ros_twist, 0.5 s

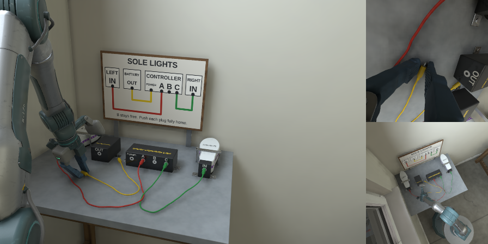R 586 146 13, 34 -11 -93, 89 -28 36, 16. Base. Camera -212 -285 521, 94 9 -34, 12 -99 6

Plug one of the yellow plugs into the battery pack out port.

twist: {linear: {x: -0.006, y: 0.004, z: 0.020}, angular: {x: 0.00, y: 0.00, z: 0.02}}
gripper: {position: 0.016}
cmd_vel: {linear: {x: 0.000, y: 0.000}, angular: {z: 0.000}}
